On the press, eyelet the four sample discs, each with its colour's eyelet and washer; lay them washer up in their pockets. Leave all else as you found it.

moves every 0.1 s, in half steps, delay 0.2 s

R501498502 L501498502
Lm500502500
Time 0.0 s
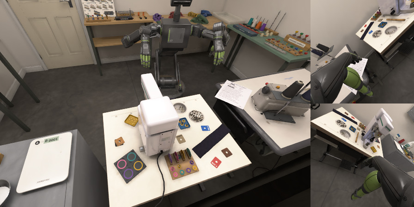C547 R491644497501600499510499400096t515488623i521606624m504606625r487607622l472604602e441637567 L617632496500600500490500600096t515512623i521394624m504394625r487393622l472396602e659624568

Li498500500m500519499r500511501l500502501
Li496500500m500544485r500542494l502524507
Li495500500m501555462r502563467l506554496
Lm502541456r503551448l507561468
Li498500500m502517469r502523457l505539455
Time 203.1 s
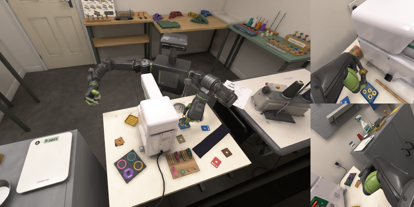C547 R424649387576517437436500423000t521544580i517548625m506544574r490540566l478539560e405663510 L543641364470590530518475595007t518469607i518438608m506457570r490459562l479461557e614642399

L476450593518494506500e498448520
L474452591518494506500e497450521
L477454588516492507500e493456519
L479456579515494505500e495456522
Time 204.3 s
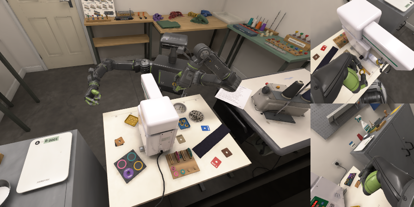C547 R424649387576517437436500423000t521544580i517548625m506544574r490540566l478539560e405663510 L531621402459579546511455588007t518469607i518438608m506457570r490459562l479461557e613620409

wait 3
B498498504
B493494515
B485487531
B478481545
B473476557
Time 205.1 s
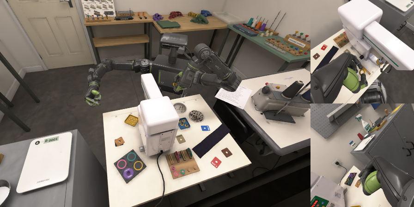C547 R426649386577517438437500422000t521544580i517548625m506544574r490540566l478539560e404663509 L532622402458579545510454588007t518469607i518438608m506457570r490459562l479461557e614620411

B469472565
L500500500 B467470570
B468470569
B471472564
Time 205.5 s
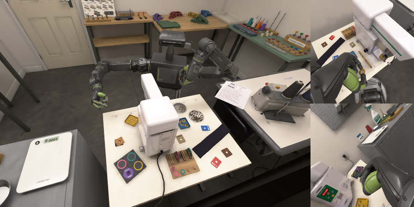C547 R440648383586517452451500413000t521544580i517548625m506544574r490540566l478539560e399663500 L542621417451579538495455589007t518469607i518438608m506457570r490459562l479461557e621620438

B474476556
B480482544
B486488530
B494494513
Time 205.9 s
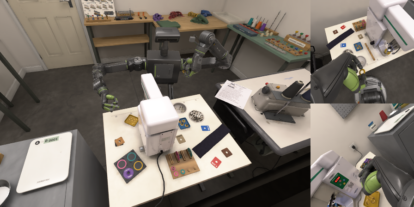C547 R456648382594517469469500405000t521544580i517548625m506544574r490540566l478539560e393663489 L549621435445579527478455586007t518469607i518438608m506457570r490459562l479461557e624620471

hold
hold
hold
hold
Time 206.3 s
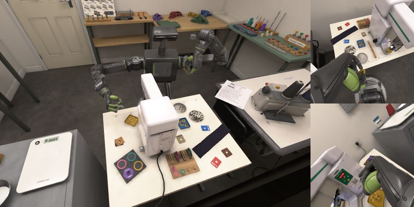C547 R460648382595517474474500403000t521544580i517548625m506544574r490540566l478539560e392663485 L551621440443579524473455585007t518469607i518438608m506457570r490459562l479461557e623620481

hold
hold
hold
hold
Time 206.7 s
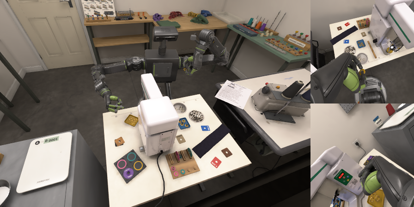C547 R460649382595517474474500404000t521544580i517548625m506544574r490540566l478539560e392663485 L551621440443579524473455585007t518469607i518438608m506457570r490459562l479461557e623620480

R501506502e500508500 L501506502e500508500
R501520502e500524500 L501522502e500524500
R503536501e500538500 L503538501e500540500
R503544501e500546500 L503546501e502546499
R503544501e500544500 L503544501e503544501
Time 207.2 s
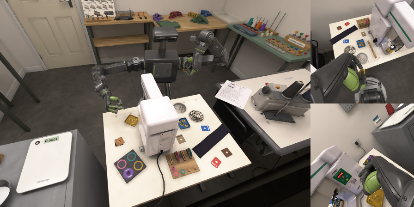C547 R460651382595517474474500404000t521544580i517548625m506544574r490540566l478539560e392665485 L551624440443579524473455585007t518469607i518438608m506457570r490459562l479461557e623622480

R501534502e500538500 L501534502e498538501
R501518502e500526500 L501520502e496524500
L501504502
hold
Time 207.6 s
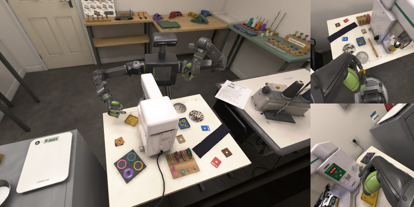C547 R461661382595517474474500403000t521544580i517548625m506544574r490540566l478539560e392674485 L551634440443579524473455585007t518469607i518438608m506457570r490459562l479461557e624632480

hold
hold
L500502500
L491510494495500503500
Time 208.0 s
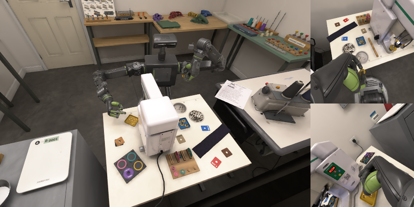C547 R460661382595517474474500404000t521544580i517548625m506544574r490540566l478539560e392675485 L551634440443579524473455585007t518469607i518438608m506457570r490459562l479461557e623633480

L478520483489498505500
L461534472481496507500
L449544463476496510500
L443552458472496512500
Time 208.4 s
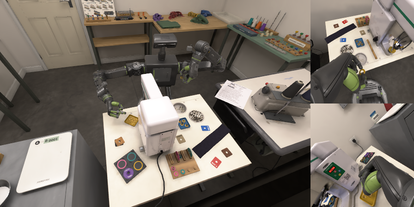C547 R460661382595517474474500404000t521544580i517548625m506544574r490540566l478539560e392675485 L548637437441579519473459587007t518469607i518438608m506457570r490459562l479461557e623634480

L439554455471496514500
L436556455471496514500
L436556455471496514500
L436556455471496514500e482524471
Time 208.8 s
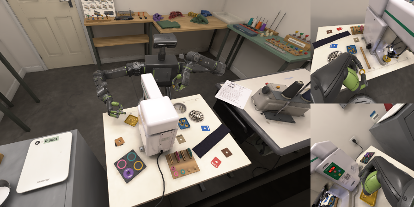C547 R460661382595517474474500404000t521544580i517548625m506544574r490540566l478539560e392675485 L534649426435576501473476593007t518469607i518438608m506457570r490459562l479461557e623640475

L438554456471496514500
L437550459472496512500
L439544463476496510500
L440532469484496508500
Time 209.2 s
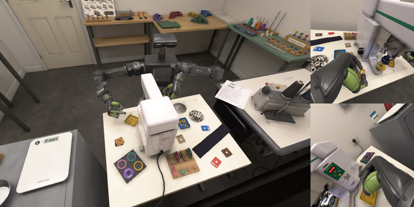C547 R460661382595517474474500404000t521544580i517548625m506544574r490540566l478539560e392675485 L520661415429568484472494596007t518469607i518438608m506457570r490459562l479461557e619645469

L447518476490498504500
L457510484e458500479
L469504491e468494487
L483498496
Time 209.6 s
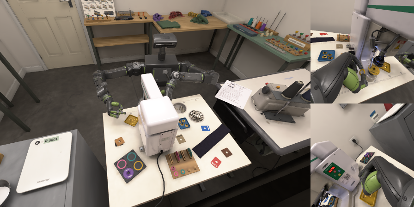C547 R460661382595517474474500404000t521544580i517548625m506544574r490540566l478539560e392675485 L507667408427563476471502596007t518469607i518438608m506457570r490459562l479461557e610650461

L497498499
hold
hold
L488496491498500501500
L472496482
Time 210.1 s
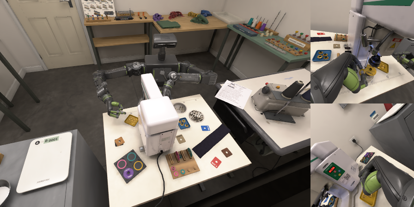C547 R460661382595517474474500404000t521544580i517548625m506544574r490540566l478539560e392675485 L504667407427563476470503595007t518469607i518438608m506457570r490459562l479461557e606650459

L465498477
L467498481
L478502488
L490506495
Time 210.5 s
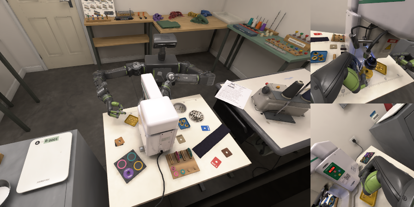C547 R460661382595517474474500404000t521544580i517548625m506544574r490540566l478539560e392675485 L499667404426563475471503596007t518469607i518438608m506457570r490459562l479461557e601650457

L496506498
hold
L498502501
L498502501
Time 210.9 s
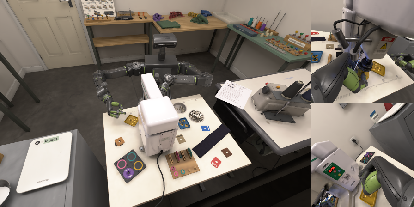C547 R460661382595517474474500404000t521544580i517548625m506544574r490540566l478539560e392675485 L496668401426563475470503595007t518469607i518438608m506457570r490459562l479461557e597651455

L498500501
hold
hold
hold
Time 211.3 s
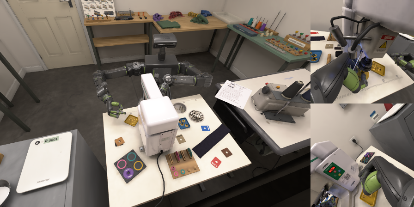C547 R460661382595517474474500404000t521544580i517548625m506544574r490540566l478539560e392675485 L495669401426563475470503595007t518469607i518438608m506457570r490459562l479461557e597651455

Li500501500
Lt501500500i500501500
Lt500502500i500498500
Lt500505500i500496500
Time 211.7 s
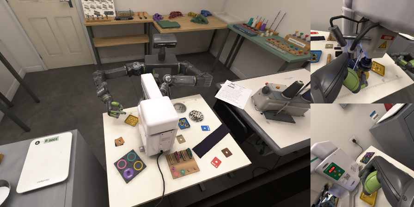C547 R460661382595517474474500404000t521544580i517548625m506544574r490540566l478539560e392675485 L495669401426563475470503595007t518469607i518438608m506457570r490459562l479461557e597651455

Lt499505501i499494500
Lt499503500m500500502r500500502l500500501
Lm500500503l500500502
Lr500500502
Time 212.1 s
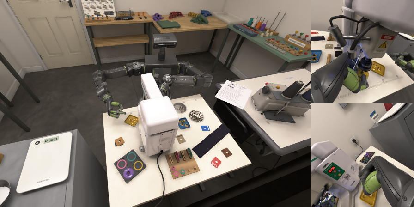C547 R460661382595517474474500404000t521544580i517548625m506544574r490540566l478539560e392675485 L495669401426563475470503595013t518474607i518434608m506457570r490459562l479461557e597651455

L507494503m500500502r500500502
L513488506l500500501e509488506
L527486509
L547490515
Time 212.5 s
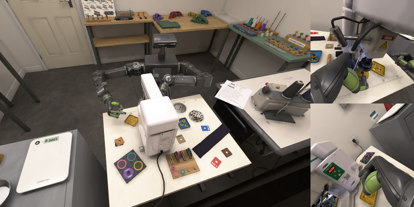C547 R460661382595517474474500404000t521544580i517548625m506544574r490540566l478539560e392675485 L496669401426563475470503595015t517475607i517432608m506457574r490459565l479461559e597651455

L563492517
L569494520
L561494519e555500527
L542496514
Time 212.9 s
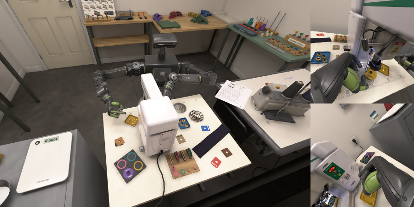C547 R460661382595517474474500403000t521544580i517548625m506544574r490540566l478539560e392675485 L506667404426563475470503595015t517475607i517432608m506457574r490459566l479461559e606651458

L524496509
hold
L504498502
hold
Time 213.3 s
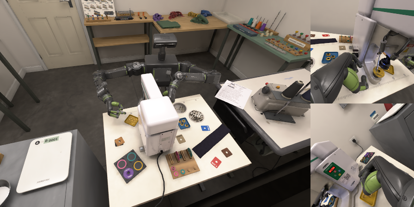C547 R460661382595517474474500404000t521544580i517548625m506544574r490540566l478539560e392675485 L514666407426563475470503595015t517475607i517432608m506457574r490459566l479461559e614651463

hold
Lt500500501i500499502
Lt501506508i498491510
Lt500519516i497478516
Lt500530515i499470513
Lt500529508i500477506
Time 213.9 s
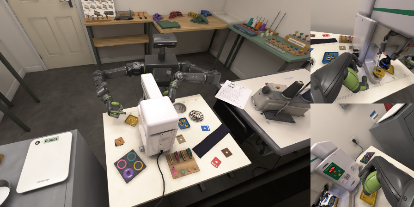C547 R460661382595517474474500404000t521544580i517548625m506544574r490540566l478539560e392675485 L514666407426563475470503595022t518478612i516426616m506457574r490459566l479461559e615651463

Lt498519500i501489500
Lt498508499i501494499
Lt498503499i500496499
hold
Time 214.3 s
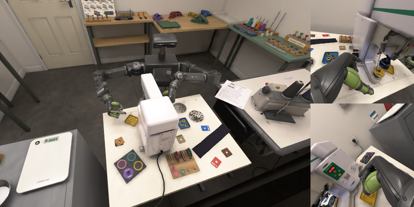C547 R460661382595517474474500404000t521544580i517548625m506544574r490540566l478539560e392675485 L514666407426563475470503595067t517510624i515400625m506457574r490459566l479461559e615651463

Li500497499
Lt500501500
hold
R506496501500502500500 L502496503499500498500t500487502i500507502
R516490499500510500500 L506494506494498494500t500483502i500511502
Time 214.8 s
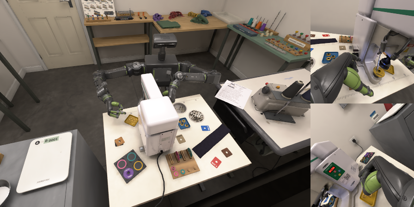C547 R460661382595517474474500404000t521544580i517548625m506544574r490540566l478539560e392675485 L514666407426563475470503595072t515512623i515394624m506457574r490459566l479461559e615651463

R527486497501516502500 L511492510488498489500t500486501i500512501
R532480499500520500500 L513490513486498485500t500491500i500512500
R537480498500522500500 L514490515485498483500t500491499i500510499
R537480496500526500500 L514490515482498483500t500489500i500511500
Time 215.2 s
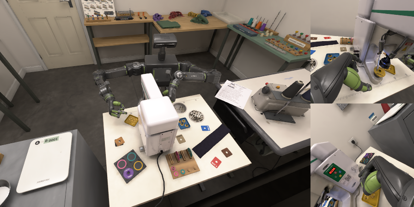C547 R463660381593518468468500405000t521544580i517548625m506544574r490540566l478539560e392674485 L515666408430565472470509595051t515497625i515405626m506457574r490459566l479461559e615650464

R543474494500530500500 L516490518478498480500t500489500i500512500
R550472493500534500500 L517488520476496477500t500490500i500512500
R551468492498536501500 L520486521475496475500t500491500i500512500e497468514
R548470489498534501500 L518486522475496475500t500491500i500512500
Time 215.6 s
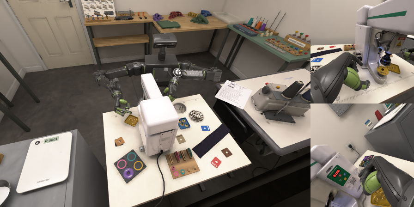C547 R471656379586518451451501413000t521544580i517548625m506544574r490540566l478539560e395673479 L518664411439570462471525592033t515486625i515419625m506457574r490459566l479461559e615646465

R539478487499522498500 L518488522475496475500t500491500i500512500
R531490485500512500500 L518488522476496473500t500490500i500505500
R515496490 L518488522476496473500t500495500i500505500
L518488522475498475500t500496500
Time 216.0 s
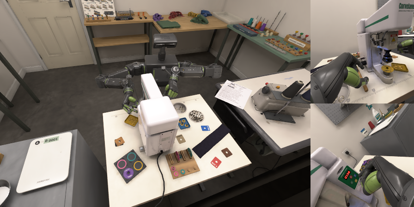C547 R481651376573517433432500426000t521544580i517548625m506544574r490540566l478539560e404672466 L523661415454571447475547585014t515475625i515434626m506457574r490459566l479461559e615640468

L518490522475498475500t500498499i500505499m500500499r500500499l500500499
L517490520476496477500i500502499m500499500r500501500l501500500e496474512
L512492516482498483500t500499500i500499500
L508494509488498489500m500500501r500500501l500500501
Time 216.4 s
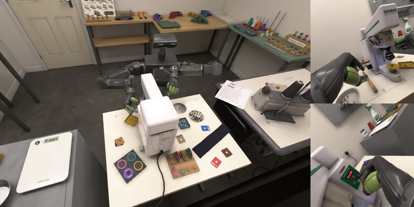C547 R482650375571518432431500428000t521544580i517548625m506544574r490540566l478539560e406672463 L527659419470568433484566574005t515468625i515440625m506457574r490459566l478461559e614636470

L505496504
hold
L503498501
hold
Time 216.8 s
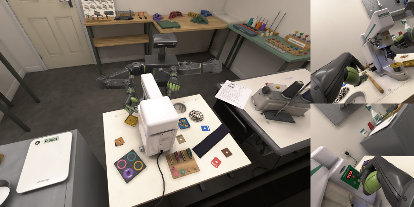C547 R482650375571518432431500428000t521544580i517548625m506544574r490540566l478539560e406672463 L529658421477564426490574567005t515467625i516439625m506456574r490460566l479461560e613633471

R503496498
R511498491
R518498484e515496483
R519498488e511494488
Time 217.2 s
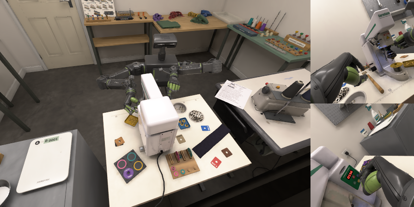C547 R483650375571518432431500428000t521544580i517548625m506544574r490540566l478539560e407672463 L529658421477564426489574567005t515467625i516439625m506457574r490460566l478461560e613633471

R517498494
R509496504i499505502
R500496512 L504498500500500500500
R499498510i499504501
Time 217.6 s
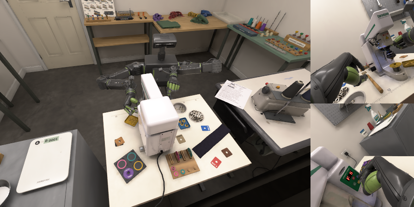C547 R482650374570518431430500428000t521544580i518545624m506544574r490540566l478539560e407671462 L529658421477564426490574567005t515467625i516439625m506457574r490460566l478461560e613633471

hold
Ri500501500
hold
hold
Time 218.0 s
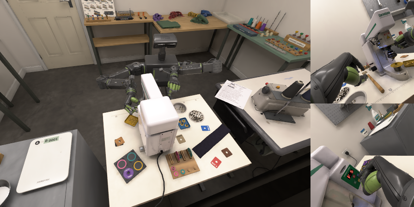C547 R483650375571518432431500428000t521544580i517547624m506544574r490540566l478539560e406671463 L529658421478564426490574567005t515467625i516439625m506457574r490460566l478461560e613633472

Ri500502501
Ri500502501
R500498500
hold
R501498502
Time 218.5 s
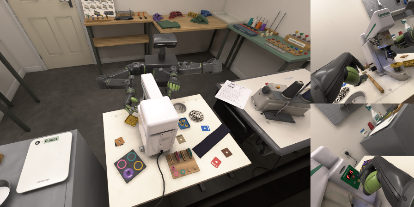C547 R482650375571518432431500428000t521544580i518547624m506544574r490540566l478539560e406671463 L529658421477564426490574567005t515467625i516439625m506457574r490460566l478461560e613633471

hold
hold
R492498510
R479498523500498500500
R460504534501492502500
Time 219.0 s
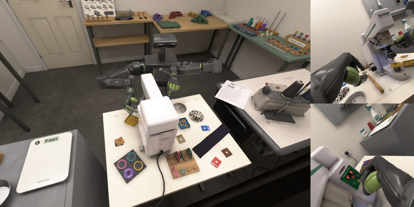C547 R482650375571518432431500428000t521544580i518548625m506544574r490540566l478539560e406671463 L529658421477564426490574567005t515467625i516439625m506457574r490460566l478461560e613633472

R444512539503482505500
R431518541506474506500
R423524543507468507500
R423530550505468508500
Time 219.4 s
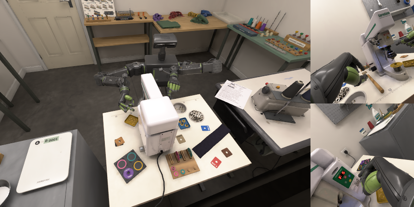C547 R472653382576521439438500422000t521544580i518548625m506544574r490540566l478539560e398672473 L529658421477564426490574567005t515467625i516439625m506457574r490460566l478461560e613633472

R430532558504470507500
R438532567503472508500
R445534574503476508500
R451540576503478508500
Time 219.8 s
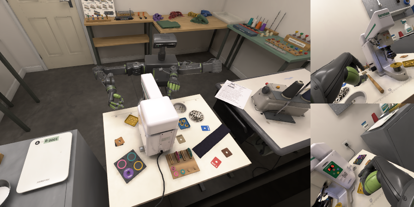C547 R456660394587527458457500410000t521544580i518548625m506544574r490540566l478539560e388672496 L529658421477564426490574567005t515467625i516439625m506457574r490460566l478461560e613633472

R455546575504478510500e495502583
R465558569504478514500e498508569
R476572560505478520500e500510552
R491584543506482525500
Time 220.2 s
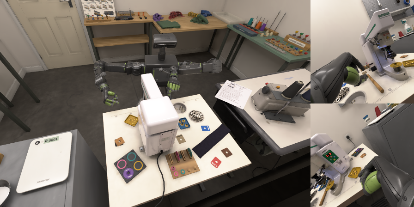C547 R445670410590534472471500404000t521544580i518548625m506544574r490540566l478539560e386672516 L529658421477564426490574567005t515467625i516439625m506457574r490460566l478461560e613633472

R505594527506484529500
R515598517506488532500
R518598510504490533500
R520598509506490532500
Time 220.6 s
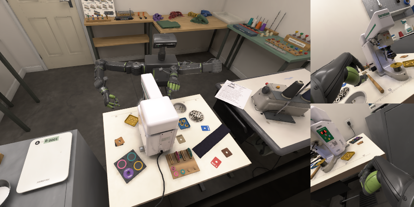C547 R443690419585551485483499401000t521544580i518548625m506544574r490540566l478539560e386673524 L529658421477564426490574567005t515467625i516439625m506457574r490460566l478461560e613633472

R521598508506490532500
R521598508504492533500
R523598507503492531500
R524598509502490529500
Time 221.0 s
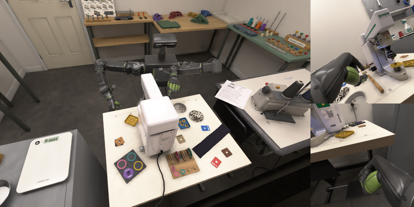C547 R446712422571570492490499400000t521544580i518548625m506544574r490540566l478539560e386671521 L529658421477564426490574567005t515467625i516439625m506457574r490460566l478461560e613633472

R526598507499490529500
R528598506498490527500
R530598507495488526500
R530598507494488525500
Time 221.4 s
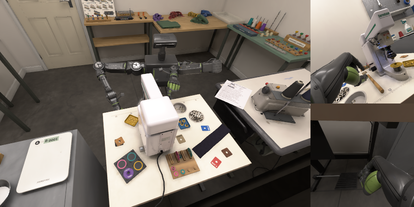C547 R451735424555583497498498400000t521544580i518548625m506544574r490540566l478539560e386672512 L529658421477564426490574567005t515467625i516439625m506457574r490460566l478461560e613633472

R530596507493488523500
R530596507490488522500
R530596507490488522500e519546443
R532596506491488524500e523552443
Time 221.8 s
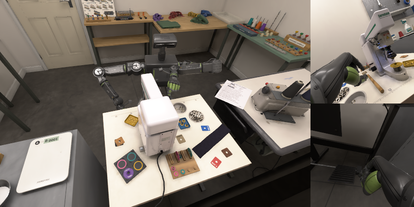C547 R457757425540591497508494401000t521544580i518548625m506544574r490540566l478539560e387678500 L529658421477564426490574567005t515467625i516439625m506457574r490460566l478461560e613633472

R532596506491488524500e530560446
R534598505492488521500
R534596502492488521500
R539594495493490519500
